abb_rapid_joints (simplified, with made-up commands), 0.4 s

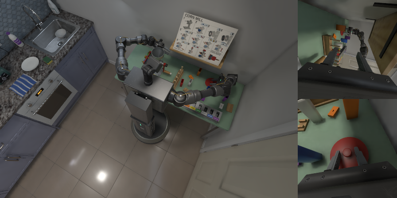R joints 89 51 -128 52 -43 66 -162, 553 -467 28, 0 71 -71, 100 0 0, 43. L joints 82 41 -94 94 -15 35 -24, 566 60 211, -3 -97 -25, -9 -25 96, 59. Torso joints 748. Base. Camera -422 -311 1489, 32 22 -92, 47 -88 -5
T_ROB_R: MoveAbsJ [88.8,51.0,-127.9,51.9,-43.5,66.4,-161.7], v10, fine, tool0;
T_ROB_R: g_MoveTo 43.1;
T_ROB_L: MoveAbsJ [82.3,41.4,-93.7,94.4,-14.7,35.4,-23.9], v10, fine, tool0;
T_ROB_L: g_MoveTo 58.9;
Set_torso [748.3];
Set_base [0.0,0.0,0.0];

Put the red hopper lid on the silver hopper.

T_ROB_R: MoveAbsJ [88.8,50.9,-128.1,51.6,-43.4,66.6,-161.6], v10, fine, tool0;
T_ROB_R: g_MoveTo 0.0;
T_ROB_L: MoveAbsJ [82.3,41.3,-93.7,94.4,-14.7,35.5,-23.9], v10, fine, tool0;
Set_base [-0.1,0.0,0.0];
